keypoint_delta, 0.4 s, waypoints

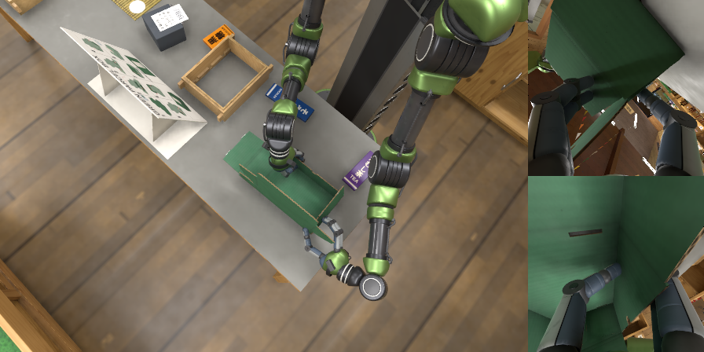R 161 1146 374, 47 88 4, 50 -30 81, 0, tips 0 0 140, 12 13 145, -12 13 145. L 212 1081 159, -45 -3 89, -69 65 -32, 61, tips 0 39 145, 12 -38 146, -12 -40 146. Base. Camera 1167, 5 96 28, 100 -5 0

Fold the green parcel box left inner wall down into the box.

R500501499500500501500500501t500520486i500478490m500479490 L512477524479555457457545495t500503500i500497500m500499500 B501500500
